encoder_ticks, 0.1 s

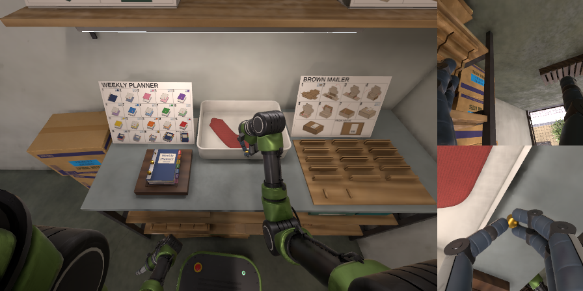R joints -16 19 116 14 -98 159, 550 -67 916, 2 -5 -100, -74 -67 2, 3, tips 0 -11 144, 12 11 146, -12 9 146. L joints 2 -22 69 -42 -88 -1, 159 365 460, 9 49 -87, -89 43 16, 126, tips 0 75 145, 12 -74 147, -12 -74 147. Torso joints 524. Base. Head 6 53. Camera 106 8 1522, 60 6 -80, 10 -100 0
1868,2268,3366,2212,933,3862,3,0,-11,144,12,11,146,-12,9,146,2066,1802,2829,1568,1044,2034,126,0,75,145,12,-74,147,-12,-74,147,524,0,0,2048,2112,2647

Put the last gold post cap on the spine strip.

1765,2297,3325,2158,966,3903,0,0,-4,142,12,5,144,-12,3,144,2067,1802,2829,1568,1044,2033,126,0,75,145,12,-74,147,-12,-74,147,524,0,0,2048,2111,2647
